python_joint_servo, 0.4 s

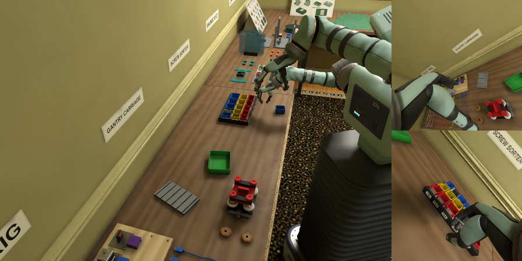R joints -35 39 43 112 77 -70 17, 224 -596 84, 2 0 -100, 93 -38 2, 16, tips 13 25 104, 19 54 105, 5 54 105. L joints 140 43 -91 88 131 -98 103, 468 -9 514, 0 1 -100, -100 0 0, 81, tips 13 10 103, 18 -89 104, 3 -90 105. Torso joints 266. Base. Camera 848 787 985, -13 -80 -59, -98 19 -4
right.servo_j([-0.607, 0.680, 0.750, 1.959, 1.335, -1.218, 0.305])
right.gripper.move(0.016)
right.move_thumb(0.013, 0.025, 0.104)
right.move_index(0.019, 0.054, 0.105)
right.move_middle(0.005, 0.054, 0.105)
left.servo_j([2.445, 0.757, -1.584, 1.538, 2.288, -1.703, 1.800])
left.gripper.move(0.081)
left.move_thumb(0.013, 0.010, 0.103)
left.move_index(0.018, -0.089, 0.104)
left.move_middle(0.003, -0.090, 0.105)
torso.move(0.266)
base.move(0.000, 0.000, 0.000)

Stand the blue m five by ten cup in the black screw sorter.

right.servo_j([-0.760, 0.579, 0.811, 1.953, 1.503, -1.157, -0.006])
left.servo_j([2.443, 0.754, -1.584, 1.534, 2.286, -1.702, 1.799])
